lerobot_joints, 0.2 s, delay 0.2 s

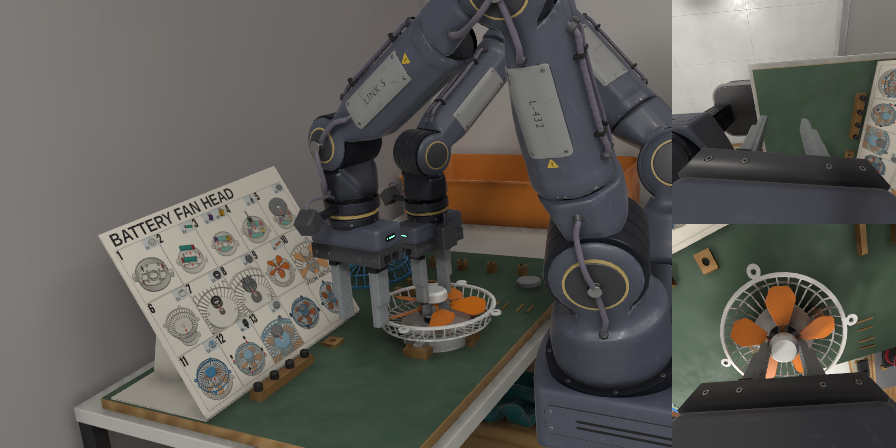R joints -8 43 26 108 -46 53 -100, 397 -30 102, 0 0 -100, -26 -97 0, 41. L joints 14 5 13 122 -26 56 -84, 342 260 184, 0 0 -100, 99 -15 0, 47. Torso joints 519. Base. Camera -223 1109 590, 55 -79 -27, -83 -54 -11
{"right_j1.pos": -8.0, "right_j2.pos": 43.1, "right_j3.pos": 26.5, "right_j4.pos": 108.4, "right_j5.pos": -45.9, "right_j6.pos": 53.3, "right_j7.pos": -100.3, "right_grip.pos": 37, "left_j1.pos": 13.8, "left_j2.pos": 5.3, "left_j3.pos": 13.1, "left_j4.pos": 121.7, "left_j5.pos": -26.3, "left_j6.pos": 55.5, "left_j7.pos": -83.9, "left_grip.pos": 43, "t1.pos": 519.2, "forward.pos": 0.0, "left.pos": 0.0, "turn_left.pos": 0.0}

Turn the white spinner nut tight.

{"right_j1.pos": -17.2, "right_j2.pos": 41.0, "right_j3.pos": 14.3, "right_j4.pos": 108.2, "right_j5.pos": -36.8, "right_j6.pos": 48.7, "right_j7.pos": -51.5, "right_grip.pos": 35, "left_j1.pos": 13.8, "left_j2.pos": 5.3, "left_j3.pos": 13.1, "left_j4.pos": 121.7, "left_j5.pos": -26.2, "left_j6.pos": 55.6, "left_j7.pos": -84.0, "left_grip.pos": 43, "t1.pos": 519.1, "forward.pos": 0.0, "left.pos": -0.1, "turn_left.pos": 0.0}
